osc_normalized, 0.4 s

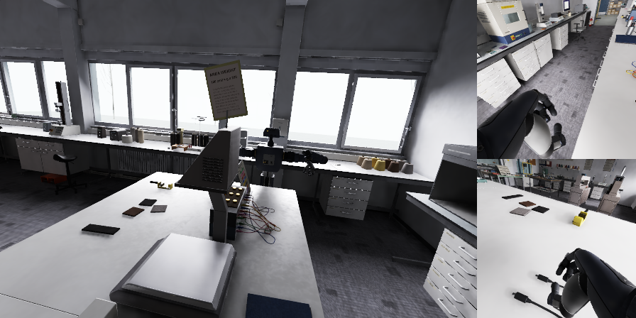R 616 -462 54, 45 13 -88, 27 -96 -1, 6, tips 18 31 106, 18 62 108, 6 43 74, -10 40 66, -21 39 60. L 460 362 222, 30 -37 -88, -64 -76 10, 7, tips 18 -31 106, 18 -63 108, 7 -44 74, -10 -40 66, -22 -39 59. Base. Camera 2240 82 761, -95 -19 -25, -21 98 7

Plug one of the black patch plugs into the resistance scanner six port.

[0.005, 0.002, -0.017, -0.010, 0.000, -0.020, 0.86, 0.000, 0.000, 0.000, 0.000, 0.000, 0.000, 0.000, 0.000, 0.000, 0.000, 0.000, 0.000, 0.000, 0.000, 0.000, 0.000, 0.000, 0.000, 0.000, 0.000, 0.000, 0.85, 0.000, 0.000, 0.000, 0.000, 0.000, 0.000, 0.000, 0.000, 0.000, 0.000, 0.000, 0.000, 0.000, 0.000, 0.000, 0.000, 0.000, 0.000]
